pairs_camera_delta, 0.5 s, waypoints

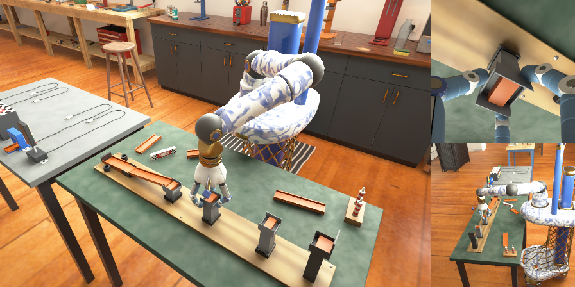R -14 169 807, 0 82 58, -82 -33 47, 45, tips 0 -27 145, 28 15 146, -29 15 146. Base. Camera 1495, 0 -82 -57

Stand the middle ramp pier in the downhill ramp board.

position x=+0 y=+8 z=+5 rotation rx=+0.0 ry=+0.4 rz=+0.3 grip=-15 thumb thumb_x=+0 thumb_y=+6 thumb_z=-2 index index_x=-14 index_y=-4 index_z=-4 middle middle_x=+14 middle_y=-5 middle_z=-5
